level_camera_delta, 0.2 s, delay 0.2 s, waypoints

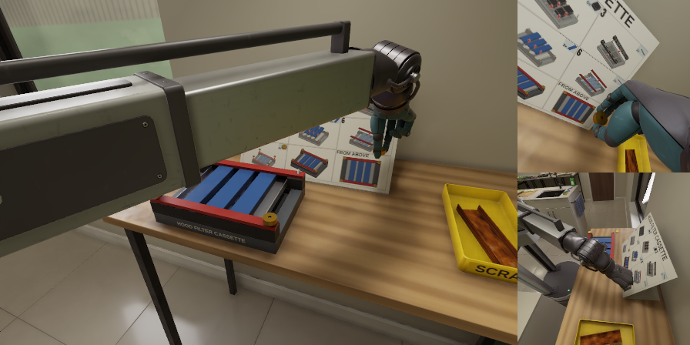R 261 295 587, 1 100 0, 56 -1 83, 20, tips 15 28 122, 24 64 123, 6 63 123, -8 29 64, -17 31 57. Base. Camera 425, -3 50 86, 100 6 0

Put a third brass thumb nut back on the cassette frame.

R450500500499430500484t501510497i499494499m500496499r500500499l500500501 B500500500
